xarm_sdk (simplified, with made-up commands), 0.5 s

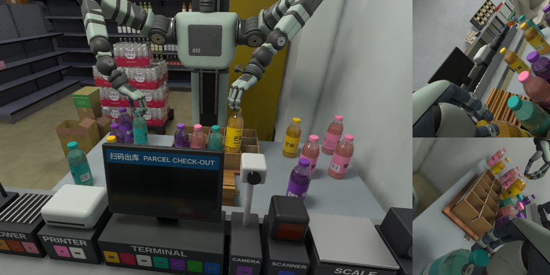R 383 -233 99, 0 0 -100, 18 98 0, 18, tips 13 24 104, 17 53 105, 3 57 106, -10 49 102. L 454 138 170, 21 -17 -96, -84 47 -27, 8, tips 13 -28 104, 17 -43 103, 4 -54 105, -11 -51 102. Base. Camera 1199 130 468, -86 -10 -49, -12 99 0
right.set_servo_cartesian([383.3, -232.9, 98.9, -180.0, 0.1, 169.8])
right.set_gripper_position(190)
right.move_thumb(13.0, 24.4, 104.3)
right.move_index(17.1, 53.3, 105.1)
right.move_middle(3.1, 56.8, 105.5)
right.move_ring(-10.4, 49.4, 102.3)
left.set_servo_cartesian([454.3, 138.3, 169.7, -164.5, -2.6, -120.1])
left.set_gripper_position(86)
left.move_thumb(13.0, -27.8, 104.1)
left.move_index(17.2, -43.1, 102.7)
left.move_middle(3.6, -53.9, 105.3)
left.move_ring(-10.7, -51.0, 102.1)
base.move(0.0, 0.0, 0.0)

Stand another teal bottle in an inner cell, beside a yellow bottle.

right.set_servo_cartesian([383.7, -230.1, 117.1, -180.5, 0.2, 168.5])
right.set_gripper_position(34)
right.move_thumb(14.5, 40.0, 98.9)
right.move_index(16.7, 43.9, 102.3)
right.move_middle(3.4, 50.1, 103.5)
right.move_ring(-10.4, 49.8, 102.3)
left.set_servo_cartesian([481.6, 130.9, 150.2, -177.0, -0.4, -120.2])
left.set_gripper_position(0)
left.move_thumb(8.0, -40.8, 100.1)
left.move_index(16.9, -42.5, 102.1)
left.move_middle(4.0, -46.8, 102.2)
left.move_ring(-9.7, -43.4, 99.5)
base.move(-0.1, 0.1, 0.0)
